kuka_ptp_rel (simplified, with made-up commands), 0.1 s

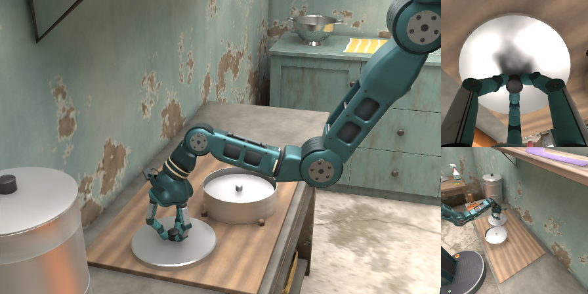R joints -28 22 84 14 -69 160, 499 250 49, -1 0 -100, -67 -74 0, 22, tips 0 -19 152, 17 10 152, -16 9 152. Torso joints 670. Base. Camera -213 1035 758, 53 -73 -42, -81 -59 -1

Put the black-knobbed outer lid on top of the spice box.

PTP_REL {A1 -0.01, A2 0.46, A3 2.26, A4 -0.21, A5 -2.63, A6 0.68}
GRIP(6.8)
